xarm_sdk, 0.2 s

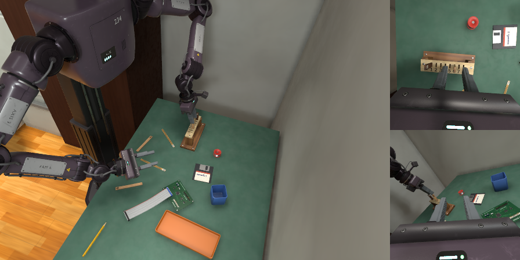R 340 -101 205, 55 82 -16, 71 -57 -41, 36. L 350 227 155, 27 5 -96, 18 -98 0, 30. Base. Camera 730 -586 1077, -27 61 -75, 88 48 7
right.set_servo_cartesian([339.5, -101.0, 205.4, -111.8, -63.6, -14.4])
right.set_gripper_position(278)
left.set_servo_cartesian([350.1, 226.6, 154.6, -179.8, -16.1, 10.4])
left.set_gripper_position(234)
base.move(0.0, 0.0, 0.0)

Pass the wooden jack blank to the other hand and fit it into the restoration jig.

right.set_servo_cartesian([339.3, -101.1, 205.3, -111.7, -63.6, -14.4])
left.set_servo_cartesian([342.8, 225.8, 198.2, -179.8, -16.1, 10.4])
